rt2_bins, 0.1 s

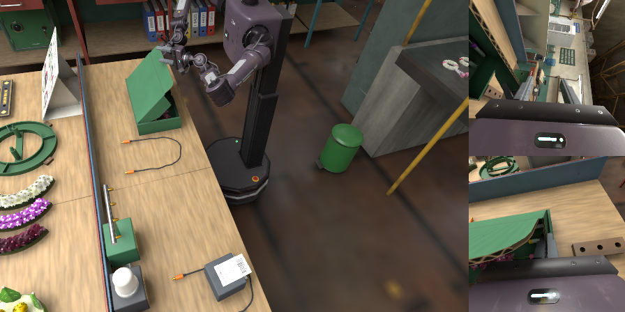R 489 -223 156, 77 -1 -64, -5 -100 -5, 2. L 461 -63 313, 80 -60 -7, 10 0 100, 56. Base. Camera 680 1289 1187, -29 -57 -76, -93 35 9

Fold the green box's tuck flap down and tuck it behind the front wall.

0 128 128 128 128 128 128 254 125 128 125 128 125 128 125 128 128 128
